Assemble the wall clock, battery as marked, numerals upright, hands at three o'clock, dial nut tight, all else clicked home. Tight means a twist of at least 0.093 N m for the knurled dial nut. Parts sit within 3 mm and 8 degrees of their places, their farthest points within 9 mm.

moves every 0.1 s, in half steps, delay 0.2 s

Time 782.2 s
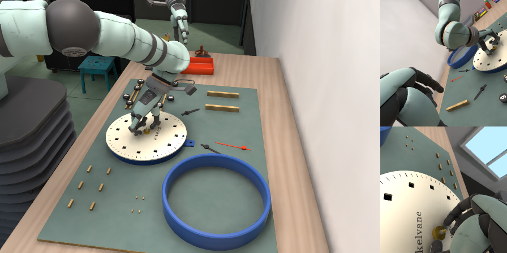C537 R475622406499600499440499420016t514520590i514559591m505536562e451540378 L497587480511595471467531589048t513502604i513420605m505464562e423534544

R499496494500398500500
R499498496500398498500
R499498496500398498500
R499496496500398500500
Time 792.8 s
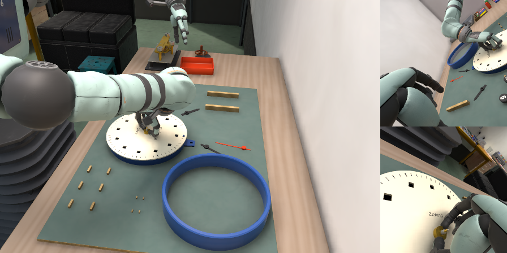C537 R476623407498600502435498576008t513524590i516552592m506537555e449554339 L497587480511595471467531589048t513502604i513420605m505464562e423534544

R498494498t501496500m500500504
R498494498t501498500m500500505
Rm500500505
hold
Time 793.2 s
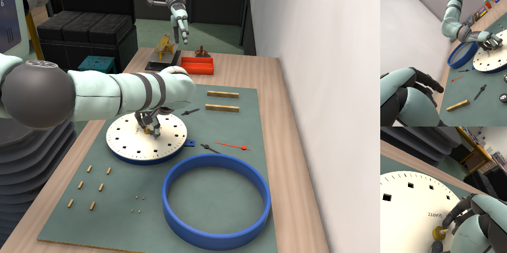C537 R476622407498600502435498576016t514519591i515559592m506537559e449553339 L497587480511595471467531589048t513502604i513420605m505464562e423534544

Rm500500502
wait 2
R496502499t501505500i500495500
R496504499
R498502498i500495500
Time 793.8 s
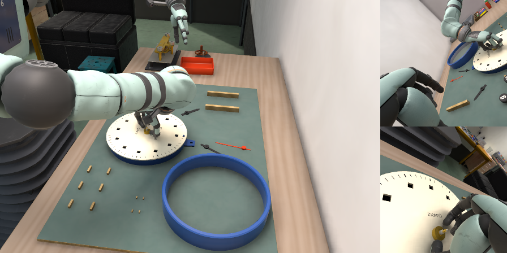C537 R476622407498600502435498576015t514520590i515558592m506537562e449554339 L497587480511595471467531589048t513502604i513420605m505464562e423534544

Ri500495500
Rt500497500i501495500
Ri501495500
Rt500498500i500499500
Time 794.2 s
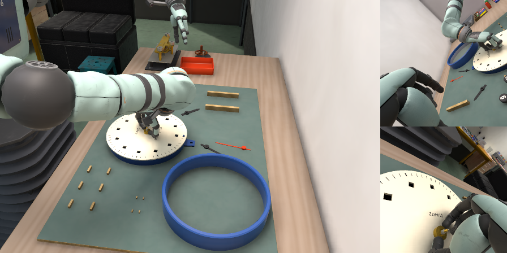C537 R476623407498600502435498576008t515524590i515552591m506537562e449554339 L497587480511595471467531589048t513502604i513420605m505464562e423534544

Rt500506498i501494497m500500499
Rt501514495i502489493m500500497
R497500496500508498500t502518492i503485490
R497498496500540498500m500500497
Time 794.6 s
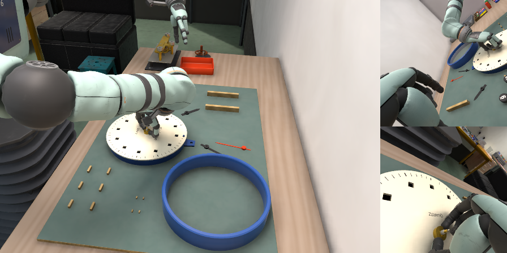C537 R476623407498600502435498576006t514525590i515550591m506537561e449554339 L497587480511595471467531589048t513502604i513420605m505464562e423534544

R499500496500572500500t502517492i503483490m500500497
R499500496500588500500i503483490
R499500496500588500500m500500497
R497500496502556500500t503517491
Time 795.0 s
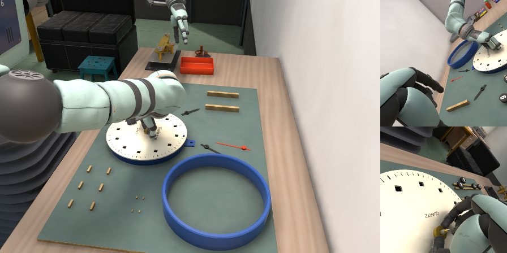C537 R477623407500600501475499597006t514525590i516551591m506537557e446553329 L497587480511595471467531589048t513502604i513420605m505464562e423534544

R498500498
Ri503483489m500500498
hold
Rt504513493i502487492
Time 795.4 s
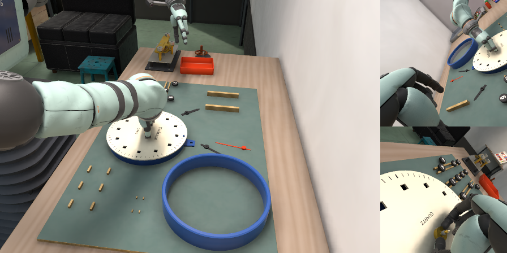C537 R477623407500600501498499600006t512525590i516551592m506537555e444551325 L497587480511595471467531589048t513502604i513420605m505464562e423534544

R498500498t501505498i500495498m500500501
R498498498t499499500i499500500
Rt499498500i499501500
R498496498t499497500i499502500
Rt500497500i500503500
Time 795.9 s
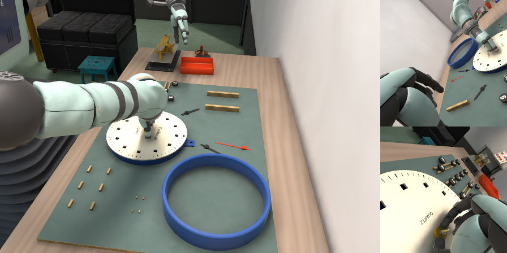C537 R477623407500600502499498600006t512525590i516551592m506537555e444551325 L497587480511595471467531589048t513502604i513420605m505464562e423534544

R498496498t500494501i499508500m500500501
R498494498t501497500i499507500m500500504
R498494498500494500500t502499500i499505500m500500505
R498496498500462500500m500500505
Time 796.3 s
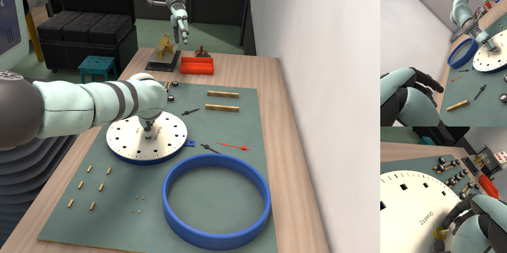C537 R477622407500600502499498600014t512520591i515556592m506537556e444550325 L497587480511595471467531589048t513502604i513420605m505464562e423534544

R496498501500428500500
R496498503500412502500t501500500m499500502
R496496503500414500500
R496494503502446500500m500500501
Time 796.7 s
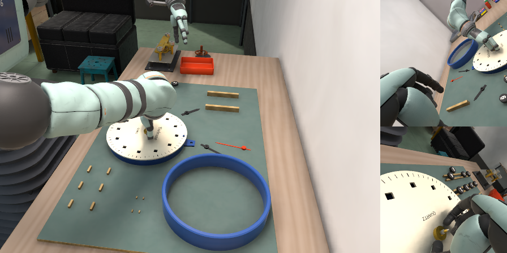C537 R476622406499600501463499593015t513520591i514559592m506537561e447554333 L497587480511595471467531589048t513502604i513420605m505464562e423534544

R496496499500482500500m500500501
hold
hold
R500500498t500503500i500497500
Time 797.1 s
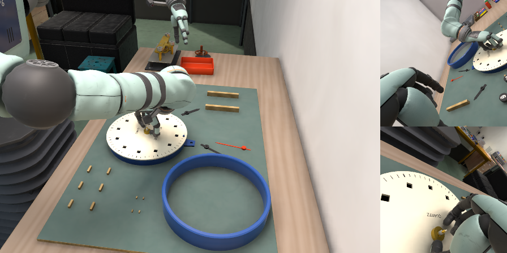C537 R476622407498600501435498576016t514520591i514559592m505537562e449553339 L497587481511595471467531589048t513502604i513420605m505464562e423534544

R500504498500500498500t500505500i500495500
Ri500495500
Rt501503500i501495500
Rt501501500i501495500
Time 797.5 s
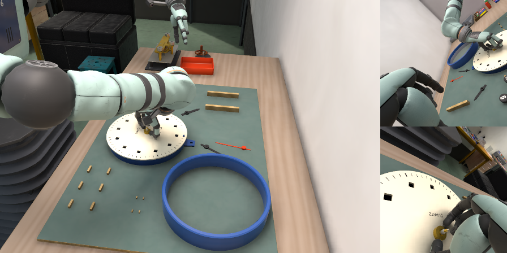C537 R476623407499600501435498576011t514523591i514556592m505537562e449553339 L497587480511595471467531589048t513502604i513420605m505464562e423534544

Rt500497500i500495500
R498500498i500497500
Rt501505497i501494497m500500499
Rt501513495i502489494m500500497
R499500496500506500500t502518492i503485490
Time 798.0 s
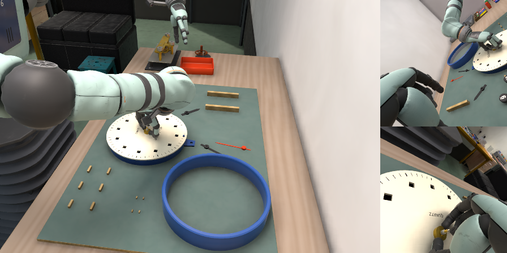C537 R476623407499600501435499576010t514522590i515551592m505537562e449554339 L497587480511595471467531589048t513502604i513420605m505464562e423534544

R499498496500538500500m500500497
R499498496500574498500t502517492i503484490m500500497
R499500496500590498500t503517492
R499500496502586500500m500500497
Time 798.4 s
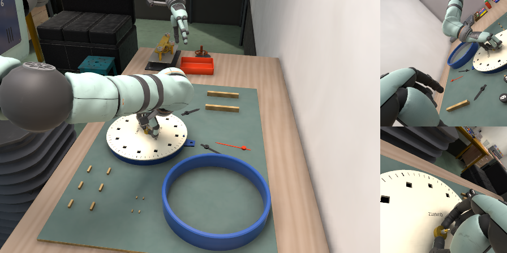C537 R477623407500600501451499587006t513525590i516551591m505537559e447554332 L497587480511595471467531589048t513502604i513420605m505464562e423534544

R500498498502554500500t506516492
R500498498
R500498498502504500500t508516491i502484490m500500498
hold
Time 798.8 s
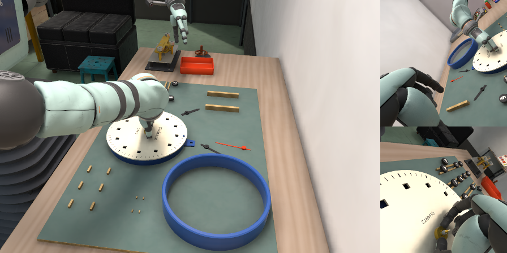C537 R477623407501600501498499600005t510526590i517551591m505537556e444550326 L497587480511595471467531589048t513502604i513420605m505464562e423534544

hold
R498498498500500500500m500501498
hold
hold
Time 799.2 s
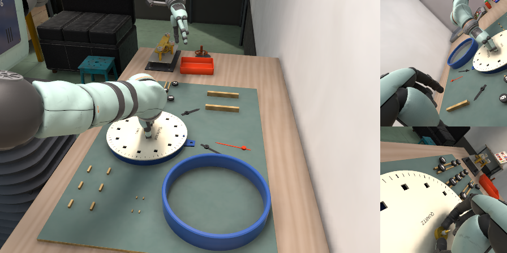C537 R476623407501600501498499600005t510526590i515551591m505537554e444551325 L497587480511595471467531589048t513502604i513420605m505464562e423534544

hold
R498496498500500500500
hold
hold
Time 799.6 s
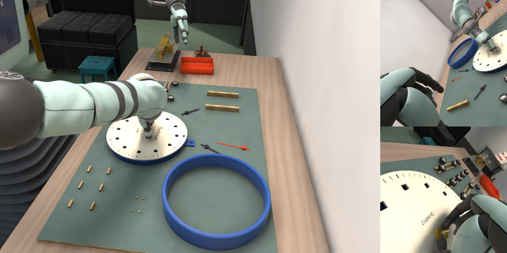C537 R476623407500600501498499600006t510526590i515551591m505538553e444550325 L497587480511595471467531589048t513502604i513420605m505464562e423534544

hold
Rt508516492i503485491
Rt504508496i501492496
Rt499500500i500499500
Rt499499500i499501500
R498498498t500498500i500502500
Rt500497500i500503500
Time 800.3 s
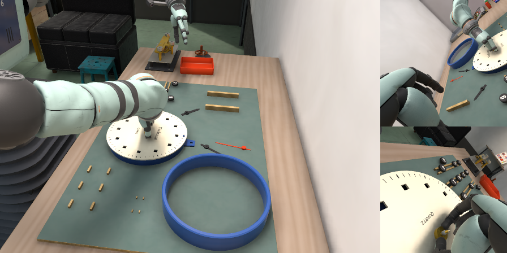C537 R476623407500600501498499600006t510526590i515551592m505538553e444550325 L497587480511595471467531589048t513502604i513420605m505464562e423534544

Rt500496500i500503500
Ri500503500
Rt500499500i499503500
hold
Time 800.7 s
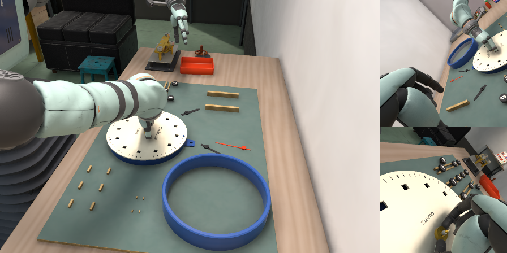C537 R476623406500600501498499600011t510522590i515554591m505538553e444550325 L497587480511595471467531589048t513502604i513420605m505464562e423534544

Ri499502500
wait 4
R498498500
R498498500500502500500i500499500
hold
hold
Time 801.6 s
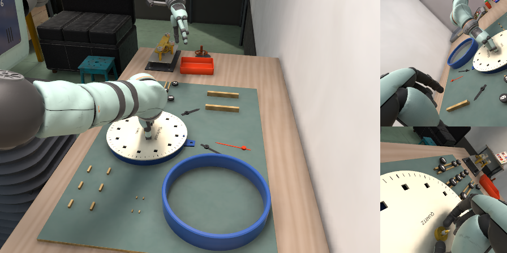C537 R476623407500600501498499600013t510522590i514556591m505538553e444550326 L497587480511595471467531589048t513502604i513420605m505464562e423534544

R498482498t501497500i499504501m500499502 L495514497504498501500t500499498i500503496
R500466498t503496500i499505501m500499506 L493534495509494505500t500494493i500509489
R500454498t503497500m500498506 L489554493515488506500t499489487i500511487
R497446494502500500500i500501500m500499506 L485572494521484507500t500489488i501510490
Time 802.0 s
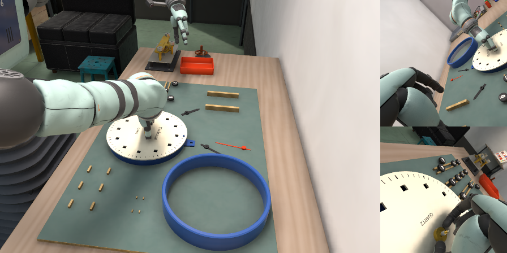C537 R477620407500600501499499600014t510521590i514557592m505537554e444548325 L497590480511596473466529590046t513501603i513422603m505464562e424535544

R496440474504506499500m500500504 L485584494524482511500t500490492i501508496
R497440450506512499500t501500500m500501503 L485588492522482513500t500492497i500503499
R497450422508518499500m500501502 L487578492519484509500t500496499i500503500
R496460398510522501500 L491564495515490506500t500497499i500503499e530510484
